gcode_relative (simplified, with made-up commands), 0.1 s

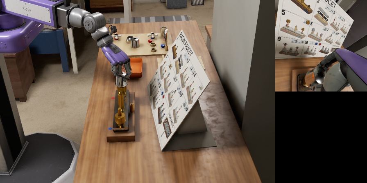R 609 -267 132, -2 0 -100, 84 -55 -2, 40, tips 15 17 122, 23 72 123, 6 72 123, -8 28 64, -17 31 56. Camera 832 -1480 824, -11 84 -53, 99 11 -4

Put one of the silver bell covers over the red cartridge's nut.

G91 G1 X0.0 Y-0.2 Z-2.9 A0.0 B-0.3 C0.0 S25.2
